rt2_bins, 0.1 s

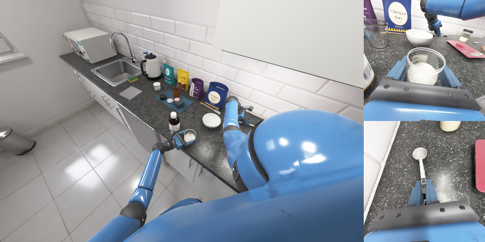R 364 -734 21, -56 -43 -71, -60 80 0, 13. L 455 -296 44, 4 -98 -19, -100 -4 0, 77. Base. Head -29 50. Camera 97 -37 724, 56 -31 -77, -48 -88 0

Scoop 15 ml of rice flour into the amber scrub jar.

0 128 128 132 128 128 128 255 128 128 132 128 128 128 72 128 128 128 128 128
